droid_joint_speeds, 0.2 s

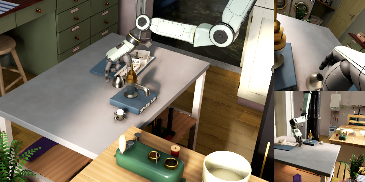R joints -15 11 79 30 -66 -45, 553 243 37, -9 6 -99, 56 83 0, 45, tips 20 12 148, 20 100 150, 8 53 90, -13 49 80. Torso joints 830. Base. Camera -598 1517 1029, 54 -66 -52, -76 -65 5

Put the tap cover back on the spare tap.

[0.00, 0.02, -0.17, 0.03, 0.13, -0.08, 0.73, 0.000, 0.036, 0.000, 0.000, -0.031, 0.000, 0.000, 0.000, 0.000, 0.000, 0.000, 0.000, 0.000, 0.000, 0.000, 0.00]
